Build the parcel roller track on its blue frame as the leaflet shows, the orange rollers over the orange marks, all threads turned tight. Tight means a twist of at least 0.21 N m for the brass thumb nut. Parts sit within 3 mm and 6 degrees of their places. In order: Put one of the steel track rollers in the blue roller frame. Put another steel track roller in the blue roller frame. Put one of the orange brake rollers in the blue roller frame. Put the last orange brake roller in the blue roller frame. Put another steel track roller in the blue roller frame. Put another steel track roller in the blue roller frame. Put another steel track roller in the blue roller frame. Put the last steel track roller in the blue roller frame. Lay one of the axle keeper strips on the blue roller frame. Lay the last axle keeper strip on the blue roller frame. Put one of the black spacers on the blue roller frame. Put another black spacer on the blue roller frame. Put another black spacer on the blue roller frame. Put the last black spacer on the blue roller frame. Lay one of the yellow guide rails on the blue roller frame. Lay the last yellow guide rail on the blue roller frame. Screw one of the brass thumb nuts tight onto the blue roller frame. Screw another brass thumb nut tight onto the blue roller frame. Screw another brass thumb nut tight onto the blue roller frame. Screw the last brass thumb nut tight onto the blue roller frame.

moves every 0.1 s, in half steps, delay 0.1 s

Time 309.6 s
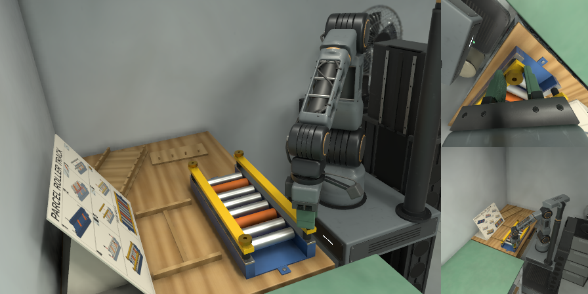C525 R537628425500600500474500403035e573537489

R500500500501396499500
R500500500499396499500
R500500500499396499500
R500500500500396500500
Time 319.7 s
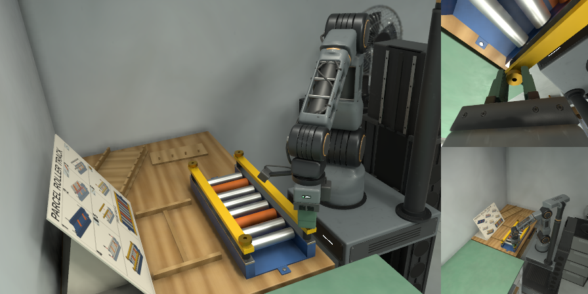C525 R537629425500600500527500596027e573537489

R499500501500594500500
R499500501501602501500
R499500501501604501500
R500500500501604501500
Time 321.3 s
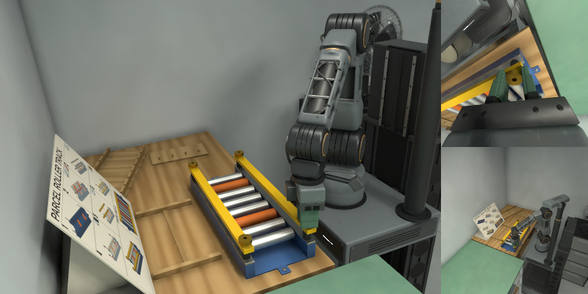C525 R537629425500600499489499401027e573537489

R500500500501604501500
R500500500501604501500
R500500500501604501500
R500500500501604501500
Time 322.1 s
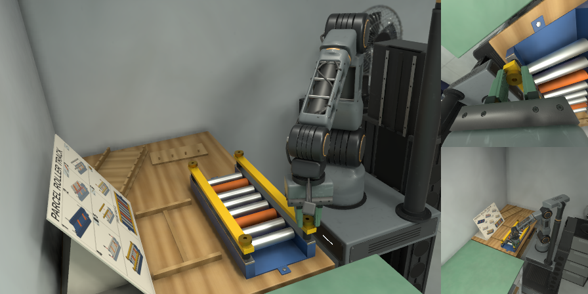C525 R537629425500600500401500511027e573537489

hold
hold
R500500500500500500510
R500500500500500500508
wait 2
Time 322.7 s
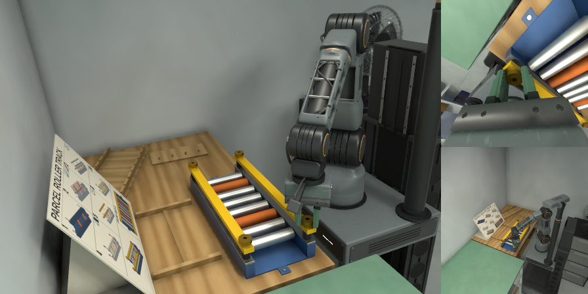C525 R537629425500600500404500528027e573537489

hold
hold
R500498500500494500500
R500498500500456500500
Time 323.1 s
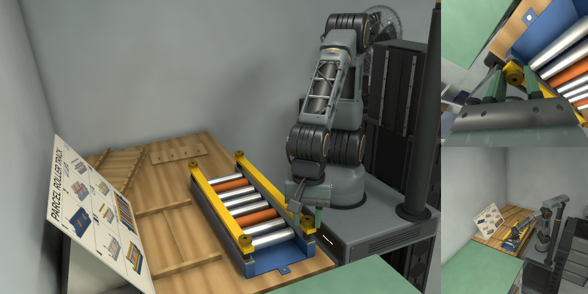C525 R537629425500600500404500528035e573537489

R500500500500416500500
R500500500500400500500
R500500500501398499500
R500500500501396499500
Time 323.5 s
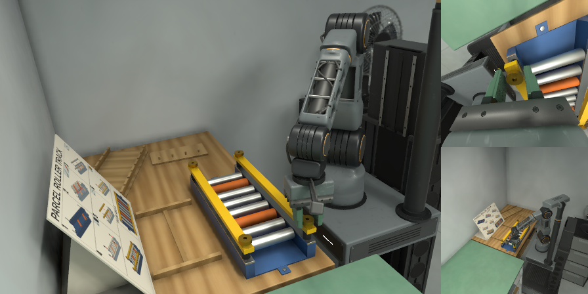C525 R537629425500600500403500477035e573537489

R500500500499396499500
R499500501499396499500
R499500501500396500500
R500500500500396500500
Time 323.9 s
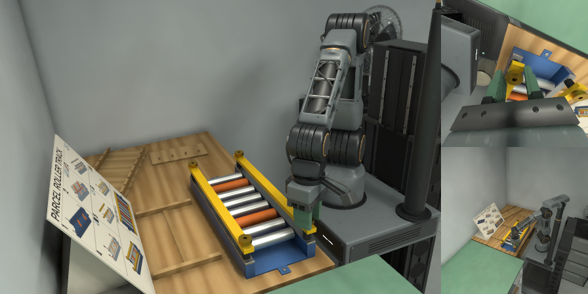C525 R537629425500600500447500415035e573537489

R500500500500396500500
R500500500501396499500
R500500500501396499500
R500500500499396499500
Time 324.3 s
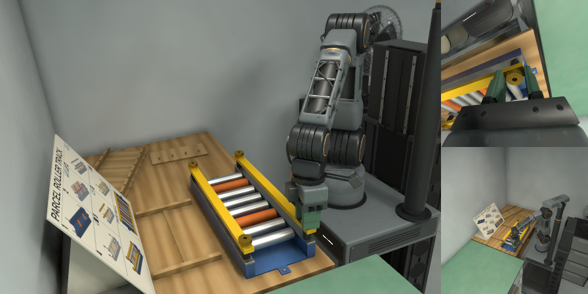C525 R537629425500600500523500403035e573537489

R500500500499396499500
R500500500500396500500
R500500500500396500500
R500500500501396499500
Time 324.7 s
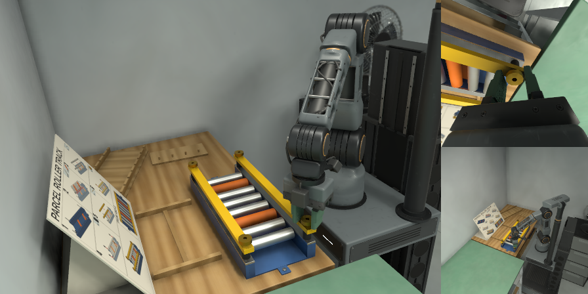C525 R537629425500600500585500447035e573537489

R500500500501396499500
R500500500499396499500
R500500500499396499500
R500500500500396500500
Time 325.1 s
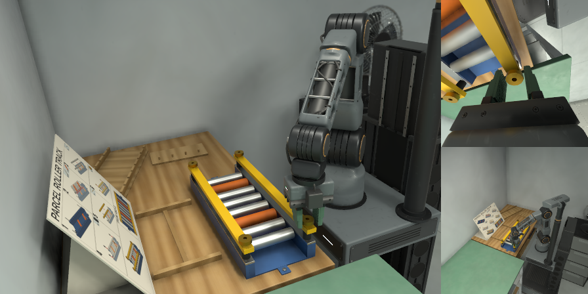C525 R537629425500600500597500522035e573537489

R500500500500396500500
R500500500500396500500
R499500501500404500500
R500500500500438500500
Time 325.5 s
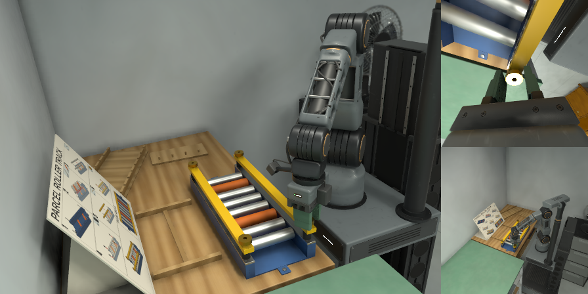C525 R537629425500600500553500585035e573537489

hold
hold
hold
R500500500500500500465
hold
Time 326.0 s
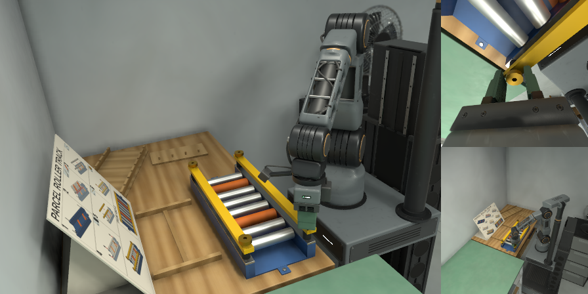C525 R537629425499600500528500596035e573537489

hold
hold
hold
hold
R499500501500524500500
